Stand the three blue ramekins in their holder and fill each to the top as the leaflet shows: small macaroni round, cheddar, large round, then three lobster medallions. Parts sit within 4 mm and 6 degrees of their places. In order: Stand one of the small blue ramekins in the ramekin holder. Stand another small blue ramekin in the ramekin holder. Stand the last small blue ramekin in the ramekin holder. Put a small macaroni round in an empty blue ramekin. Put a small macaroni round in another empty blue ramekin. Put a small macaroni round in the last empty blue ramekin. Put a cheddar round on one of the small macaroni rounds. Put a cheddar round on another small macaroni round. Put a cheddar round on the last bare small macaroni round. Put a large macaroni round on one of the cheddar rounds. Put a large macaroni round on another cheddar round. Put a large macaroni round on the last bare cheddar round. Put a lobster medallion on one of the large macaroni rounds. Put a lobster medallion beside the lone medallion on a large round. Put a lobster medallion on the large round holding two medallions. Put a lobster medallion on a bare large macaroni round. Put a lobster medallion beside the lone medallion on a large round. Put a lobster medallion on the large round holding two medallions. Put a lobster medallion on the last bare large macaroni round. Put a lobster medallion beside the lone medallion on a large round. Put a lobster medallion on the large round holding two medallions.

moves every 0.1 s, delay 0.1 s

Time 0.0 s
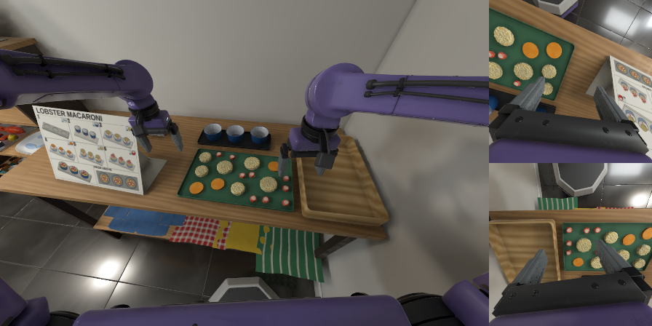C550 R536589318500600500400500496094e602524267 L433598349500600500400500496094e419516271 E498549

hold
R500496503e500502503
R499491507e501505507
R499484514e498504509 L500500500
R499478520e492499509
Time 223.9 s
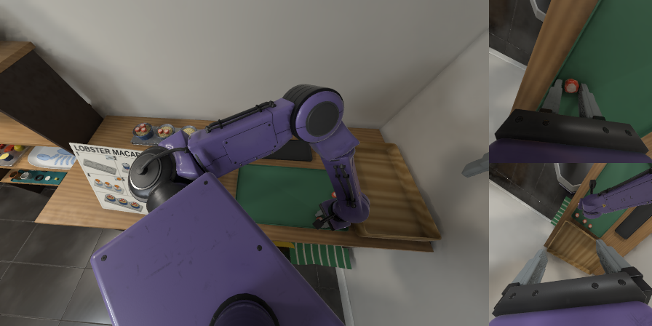C561 R604565273500600500434500575094e591517190 L577674282500600500472500596033e528556308 E549560

hold
hold
hold
hold
hold
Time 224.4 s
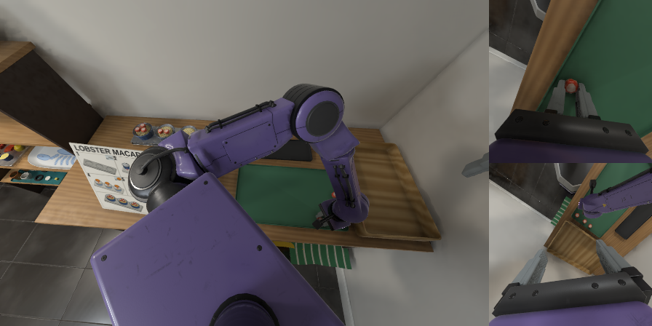C561 R604565273500600500434500575094e591517190 L577674282501600500472500596024e528555308 E549560

L500490500e496496507
L499480500e492490512
L497466503500498500500e487479514
L491458507500496501500e483470513
L480456516500493501500
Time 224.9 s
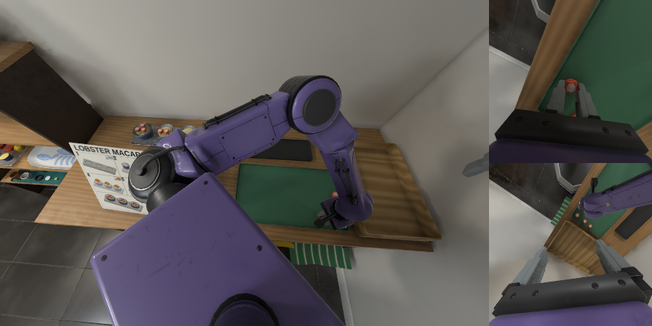C561 R604564272500600500434500575094e590517190 L576665283501600500471500596024e524548312 E549560

L467462524500492501500
L458472532500490501500
L452481536500490501500
L450489539500490501500
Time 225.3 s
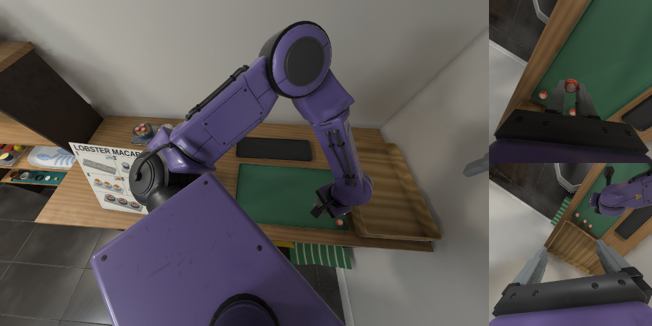C561 R604564273500600500434500575094e591517190 L564652292501600500461500592024e512533318 E549560

L449494540500490501500
L448497540500490501500
L448498539500490501500
L448499538500490501500e463486516
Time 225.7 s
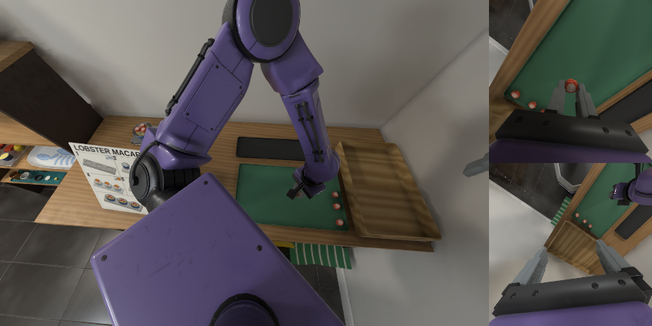C561 R604564273500600500434500575094e590517190 L546650306501600500450500586024e499525324 E549560

L447499539500490501500e461488516
L447499539500489501500e459490515
L446500538500489501500e458491512
L446500536501490501500e457493510
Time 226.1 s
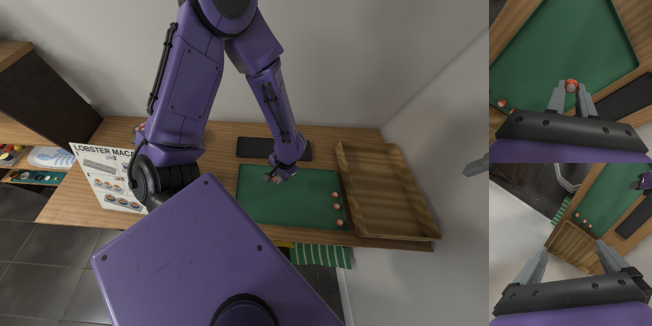C561 R604564273500600500434500575094e591517190 L527649321501600500439501579024e483521330 E549560

L446500536501490501500e456494508
L446500536501490501500
L445500536500490501500
L444501535500490501500
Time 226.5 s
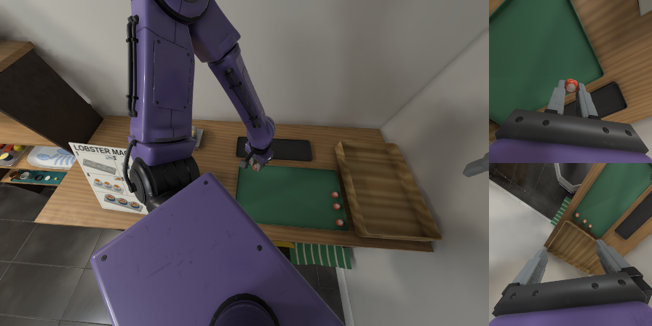C561 R604564273500600500434500575094e591517190 L507649334501600500429501571024e466519333 E549560

L444501534500490501500e451502500
L444501534501490501500
L444501533501490501500e465500493
L444502533500490501500e477497491
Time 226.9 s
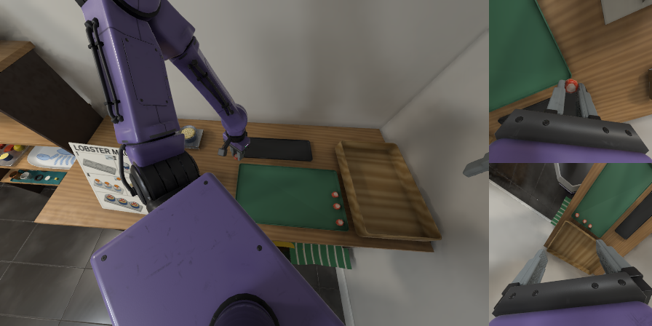C561 R604564272500600500434500575094e591517190 L487649346501600500421501562024e448520331 E549560

L444502533500489501500e484497492
L443501533500489501500e484500494
L442501533501490501500e487501496
L442501533501490501500e492502499
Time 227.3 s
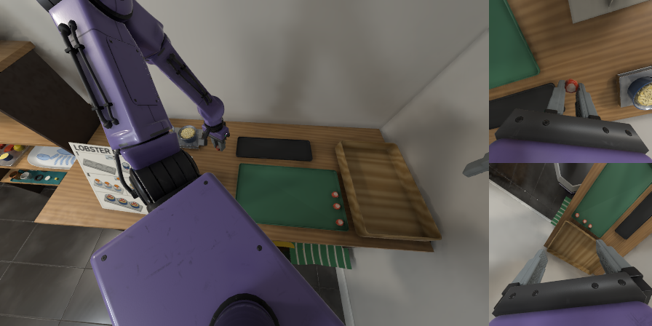C561 R604564273500600500434500575094e590517190 L466650358501600499414501550024e441520329 E549560

L442501533501490501500e495504502
L443500532500490501500e494507504
L443500531500490501500e491510506
L443501531500490501500e489512507
